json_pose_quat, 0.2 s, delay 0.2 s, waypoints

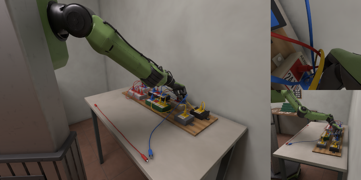R 352 -681 875, -46 -34 -82, 58 -81 1, 1, tips 12 38 122, 15 61 126, 6 45 62, -10 37 59. Base. Camera -440 -342 1258, 93 -1 -36, -2 -100 -2
{"arm": {"position": [0.352, -0.681, 0.875], "rotation": [0.095, 0.909, 0.289, -0.285], "gripper": 0.001, "thumb": [0.012, 0.038, 0.122], "index": [0.015, 0.061, 0.126], "middle": [0.006, 0.045, 0.062], "ring": [-0.010, 0.037, 0.059]}, "base": [0.000, 0.000, 0.000]}

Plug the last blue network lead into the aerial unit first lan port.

{"arm": {"position": [0.353, -0.678, 0.863], "rotation": [0.088, 0.906, 0.300, -0.285], "gripper": 0.000, "thumb": [0.019, 0.068, 0.107], "index": [0.023, 0.026, 0.107]}}
